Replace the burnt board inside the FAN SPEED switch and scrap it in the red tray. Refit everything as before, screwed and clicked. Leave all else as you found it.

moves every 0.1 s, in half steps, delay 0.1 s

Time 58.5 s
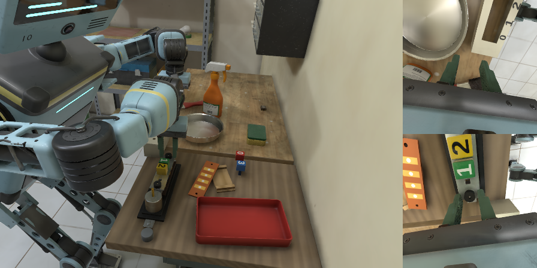C533 R482627411499600500403500525029e457570338 L482620480500600500401500514038e457576552

R500500500500608500500
R500498500500608500500e497486499
R500500500500608500500
R500500500500608500500
R500502500500608500500e497488499
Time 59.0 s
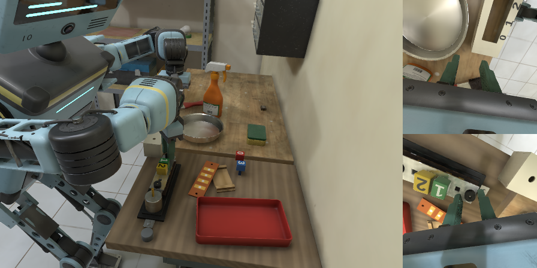C533 R482627411500600500461500592029e457568338 L482620480500600500401500514038e457576552

R500500500499608498500
R500500500499608498500e496480500
R500500500500610500500
R500500500500610500500
R500500500500608500500e497484504
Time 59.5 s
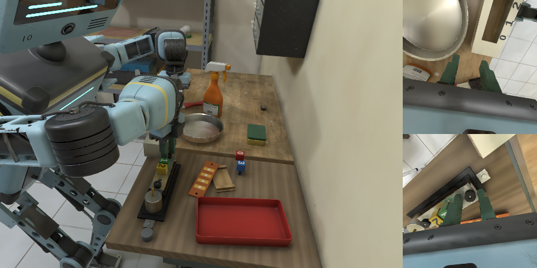C533 R482627411500600500567500574029e456564339 L481620480500600500401500514038e457576552

R500500500500608500500
R500500500500600500500e496480506
R500500500500562500500
R500498500500522500500
hold
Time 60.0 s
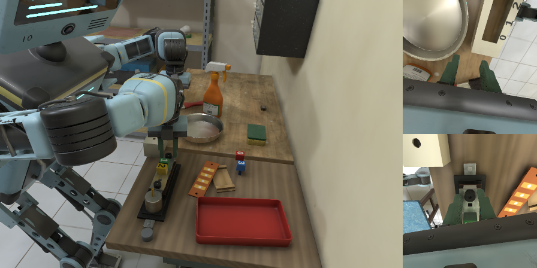C533 R482627411500600500600500504029e455560340 L482620480500600500401500514038e457576552

R500500500499500498487
hold
hold
hold
R500500500501492502500
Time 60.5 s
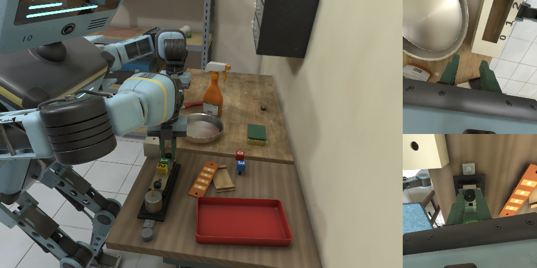C533 R482627411501600500600499504020e455559340 L482620480500600500401500514038e457576552

R500500500501454502495
R500500500500414500500
R500500500500396500500e503514496
R500500500501392502500
R498500501501390502500
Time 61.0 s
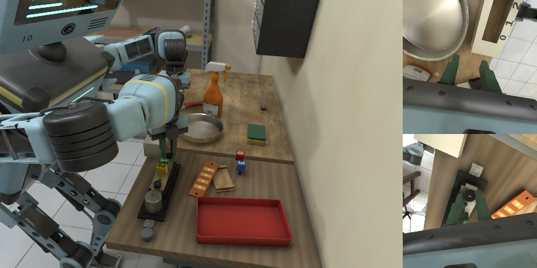C533 R482627411500600500578500563020e456563339 L482620480500600500401500514038e457576552

R498500501500392500500e504518498
R498500501500392500500
R498500501501392502500e502510499
R498500501501392502500
R497500499501392502500
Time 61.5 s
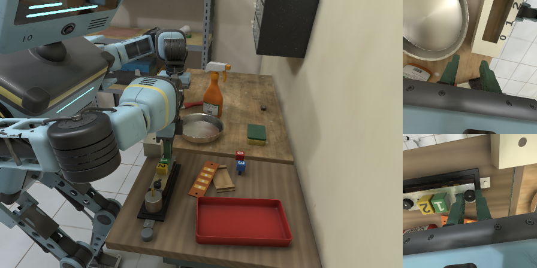C533 R482627411500600500486500599020e457567338 L482620480500600500401500514038e457576552

R497500499501390502500e502512499
R497500499501390502500
R497500499500392500500
R499500498500392500500e501512497
R499500498499392503500
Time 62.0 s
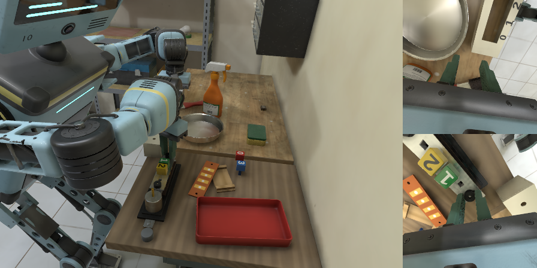C533 R482627411500600500408500539020e457571338 L482620480500600500401500514038e457576552

R499500498499392503500e502504504
R499500498500392500500
R499500498500392500500
R499500498500392500500
R499500498500392500500e501504502
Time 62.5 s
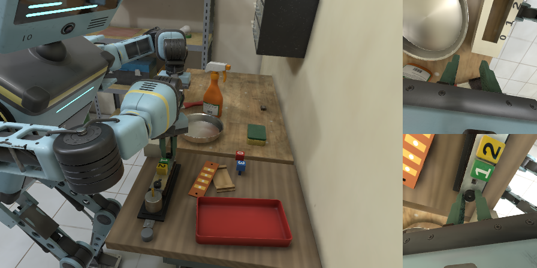C533 R482627411500600500419500441020e458574338 L482620480500600500401500514038e457576552

R500500500501392502500
R500500500501392502500
R500500500500392500500e501504502
R500500500500392500500
R500500500500390500500
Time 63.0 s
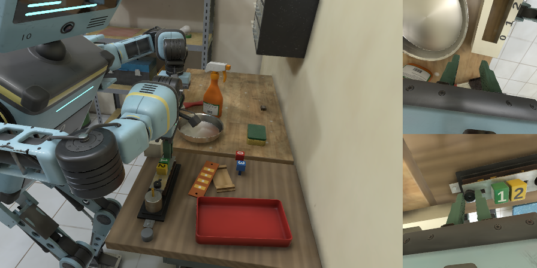C533 R482627411500600500498500400020e458575338 L482620480500600500401500514038e457576552

R500500500500390500500
R500500500500392500500e501502502
R500500500501400502500
R500500500501438502500
R500500500500478500500
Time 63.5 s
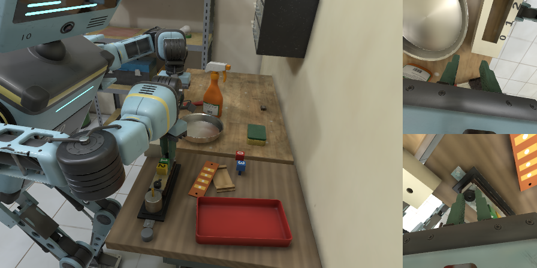C533 R482627411500600500587500450020e458577338 L482620480500600500401500514038e457576552

hold
hold
R500500500500500500510
R500500500500500500509
hold
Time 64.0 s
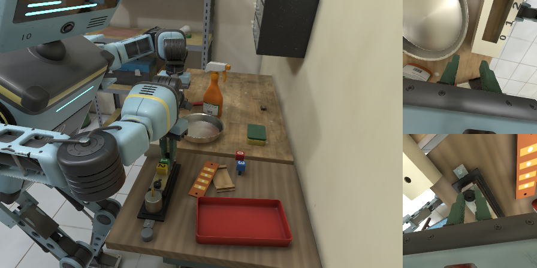C533 R482627411500600500589500454022e458577338 L482620480500600500401500514038e457576552

hold
R500500500500524500500
R500500500500568500500
R500500500500598500500e500492500
R500500500500608500500
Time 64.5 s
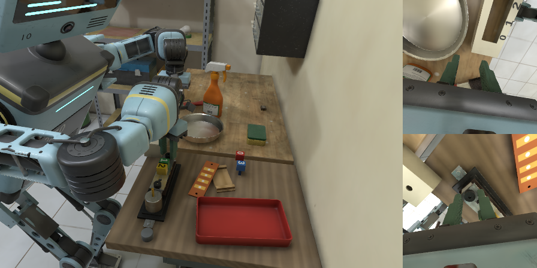C533 R482627411500600500568500427029e458577338 L482620480500600500401500514038e457576552

R500500500499610498500
R500498500499608498500e499492498
R500500500500608500500
R500500500500608500500e499486503
R500500500500608500500
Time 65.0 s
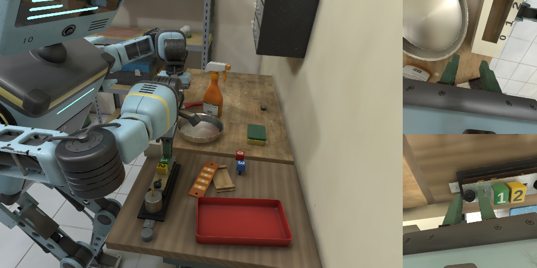C533 R482627411500600500483500402029e458576338 L481620480500600500401500514038e457577552

R500500500500608500500
R500502500500608500500e499496498
R500500500499608498500
R500500500498608501500e500486504
R500500500500608500500
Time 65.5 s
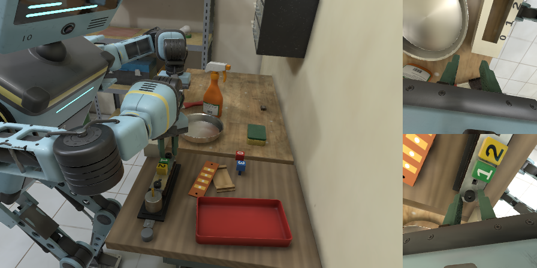C533 R482627411500600500404500473029e457572338 L482620480500600500401500514038e457576552

R500500500500608500500
R500500500500608500500e499486503
R500500500500610500500
R500498500500608500500
R500500500500608500500
